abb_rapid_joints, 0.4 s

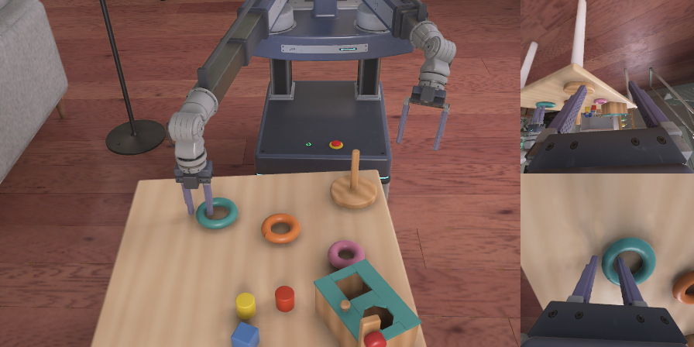R joints 8 167 237 0 -90 -8, 846 -283 19, 0 0 -100, 0 100 0, 35. L joints 16 12 42 27 -57 -43, 638 244 80, 63 -22 -74, 32 95 0, 80. Torso joints 268. Camera 1775 17 877, -78 -12 -62, -11 99 -6
T_ROB_R: MoveAbsJ [8.1,167.4,236.6,0.0,-90.1,-8.1], vmax, fine, tool0;
T_ROB_R: g_MoveTo 35.2;
T_ROB_L: MoveAbsJ [16.0,11.6,42.3,27.2,-56.6,-43.0], vmax, fine, tool0;
T_ROB_L: g_MoveTo 80.0;
Set_torso [267.7];

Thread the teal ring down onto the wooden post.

T_ROB_R: g_MoveTo 29.4;
